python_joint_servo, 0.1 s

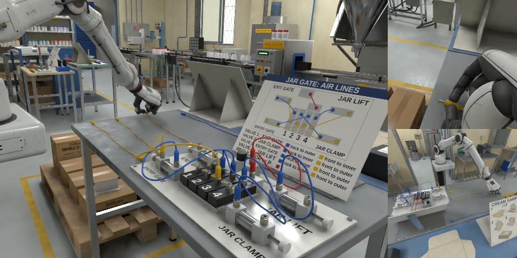R joints -30 63 72 91 -9 -38, 789 428 14, 11 45 -89, 98 -22 1, 0, tips 24 52 155, 26 78 157, 9 65 88, -15 62 79, -32 60 71. Torso joints 582. Base. Camera -2 -849 390, 63 72 -29, 76 -65 2
arm.servo_j([-0.517, 1.095, 1.263, 1.588, -0.155, -0.667])
arm.gripper.move(0.000)
arm.move_thumb(0.024, 0.052, 0.155)
arm.move_index(0.026, 0.078, 0.157)
arm.move_middle(0.009, 0.065, 0.088)
arm.move_ring(-0.015, 0.062, 0.079)
arm.move_little(-0.032, 0.060, 0.071)
torso.move(0.582)
base.move(0.000, 0.000, 0.000)

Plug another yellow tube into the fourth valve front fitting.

arm.servo_j([-0.516, 1.091, 1.270, 1.570, -0.154, -0.650])
arm.move_thumb(0.025, 0.062, 0.150)
arm.move_index(0.028, 0.068, 0.152)
arm.move_middle(0.009, 0.065, 0.089)
arm.move_ring(-0.015, 0.062, 0.078)
arm.move_little(-0.031, 0.059, 0.072)
